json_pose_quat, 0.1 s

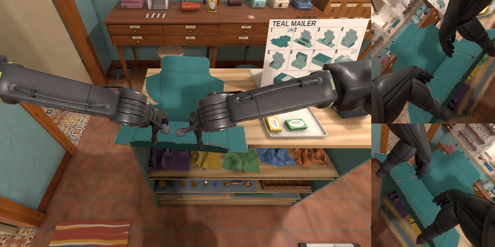R 455 -34 931, -7 -2 -100, 97 22 -7, 78, tips 13 -6 105, 18 84 105, 3 85 105, -10 85 102, -24 83 88. L 466 81 933, -7 2 -100, -95 30 7, 78, tips 13 6 105, 18 -85 105, 3 -84 105, -11 -85 102, -24 -84 88. Base. Head 0 50. Camera 131 0 1375, 64 0 -77, 0 -100 0
{"right": {"position": [0.455, -0.034, 0.931], "rotation": [0.022, -0.626, -0.779, 0.028], "gripper": 0.078, "thumb": [0.013, -0.006, 0.105], "index": [0.018, 0.084, 0.105], "middle": [0.003, 0.085, 0.105], "ring": [-0.010, 0.085, 0.102], "little": [-0.024, 0.083, 0.088]}, "left": {"position": [0.466, 0.081, 0.933], "rotation": [0.021, 0.590, -0.807, -0.028], "gripper": 0.078, "thumb": [0.013, 0.006, 0.105], "index": [0.018, -0.085, 0.105], "middle": [0.003, -0.084, 0.105], "ring": [-0.011, -0.085, 0.102], "little": [-0.024, -0.084, 0.088]}, "base": [0.000, 0.000, 0.000], "head": [-0.001, 0.872]}

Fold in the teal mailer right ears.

{"right": {"position": [0.461, -0.061, 0.931], "rotation": [0.016, -0.572, -0.820, 0.018], "gripper": 0.081, "thumb": [0.013, -0.010, 0.103], "index": [0.018, 0.089, 0.104], "middle": [0.003, 0.090, 0.105], "ring": [-0.010, 0.090, 0.102], "little": [-0.024, 0.087, 0.086]}, "left": {"position": [0.475, 0.077, 0.932], "rotation": [0.018, 0.530, -0.847, -0.023], "middle": [0.003, -0.085, 0.105], "ring": [-0.010, -0.084, 0.102], "little": [-0.024, -0.085, 0.088]}}
